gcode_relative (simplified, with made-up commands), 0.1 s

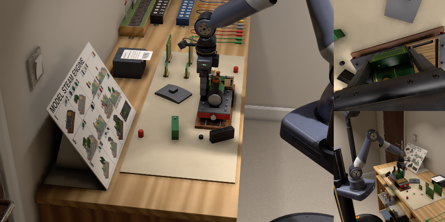R 394 313 952, 0 0 -100, 76 -65 0, 90. Base. Camera -940 1310 1904, 71 -45 -54, -54 -84 0

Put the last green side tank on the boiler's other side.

G91 G1 X-0.4 Y8.7 Z8.9 A0.0 B0.0 C0.5 S90.2
